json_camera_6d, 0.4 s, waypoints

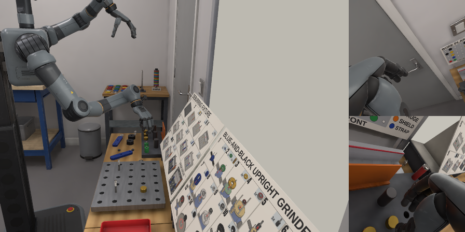R -155 77 1342, -4 95 31, 70 25 -67, 30, tips 16 24 123, 26 70 124, 6 70 124, -13 40 67. L -282 -449 1363, -4 95 32, -91 10 -41, 96, tips 17 13 122, 29 -106 123, 6 -107 125, -18 -107 121. Base. Camera 1412, 4 -95 -32
{"right": {"position": [-0.155, 0.077, 1.342], "rotation": [0.711, -0.189, 0.677, 0.701, 0.249, -0.668], "gripper": 0.030, "thumb": [0.016, 0.024, 0.123], "index": [0.026, 0.070, 0.124], "middle": [0.006, 0.070, 0.124], "ring": [-0.013, 0.040, 0.067]}, "left": {"position": [-0.282, -0.449, 1.363], "rotation": [0.422, 0.310, -0.852, -0.905, 0.098, -0.413], "gripper": 0.096, "thumb": [0.017, 0.013, 0.122], "index": [0.029, -0.106, 0.123], "middle": [0.006, -0.107, 0.125], "ring": [-0.018, -0.107, 0.121]}, "base": [0.000, 0.000, 0.000]}

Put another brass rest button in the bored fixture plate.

{"right": {"position": [-0.155, 0.080, 1.350], "rotation": [0.710, -0.193, 0.677, 0.703, 0.253, -0.665], "gripper": 0.030, "thumb": [0.016, 0.024, 0.124], "index": [0.025, 0.069, 0.124], "middle": [0.006, 0.070, 0.124], "ring": [-0.013, 0.040, 0.066]}, "left": {"position": [-0.282, -0.449, 1.362], "rotation": [0.422, 0.311, -0.852, -0.906, 0.100, -0.412], "gripper": 0.096, "thumb": [0.017, 0.013, 0.122], "index": [0.029, -0.106, 0.123], "middle": [0.006, -0.107, 0.125], "ring": [-0.018, -0.107, 0.121]}, "base": [0.000, 0.000, 0.000]}
